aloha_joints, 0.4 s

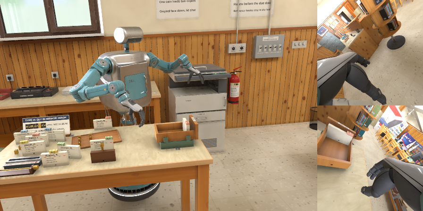R joints 50 58 -35 92 63 -66 8, 558 -382 175, 1 0 -100, 98 21 1, 35, tips 15 22 124, 21 72 126, 4 72 125. L joints -29 62 47 136 50 -90 51, 346 470 219, 0 0 -100, -85 -52 0, 96, tips 15 12 123, 21 -106 124, 4 -106 125. Torso joints 345. Base. Camera 1455 -1142 631, -66 69 -30, 73 68 -5
[-0.504, 1.089, 0.818, 2.381, 0.864, -1.572, 0.895, 1.00, 0.015, 0.012, 0.123, 0.021, -0.106, 0.124, 0.004, -0.106, 0.125, 0.867, 1.019, -0.618, 1.607, 1.096, -1.153, 0.143, 0.37, 0.015, 0.022, 0.124, 0.021, 0.072, 0.126, 0.004, 0.072, 0.125, 0.345, 0.000, 0.000, 0.000]

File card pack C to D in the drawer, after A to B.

[-0.505, 1.086, 0.820, 2.383, 0.864, -1.571, 0.893, 1.00, 0.015, 0.012, 0.123, 0.021, -0.106, 0.124, 0.004, -0.106, 0.125, 0.867, 1.020, -0.618, 1.608, 1.096, -1.154, 0.144, 0.37, 0.015, 0.022, 0.124, 0.021, 0.072, 0.126, 0.005, 0.072, 0.125, 0.345, -0.029, -0.030, -0.242]
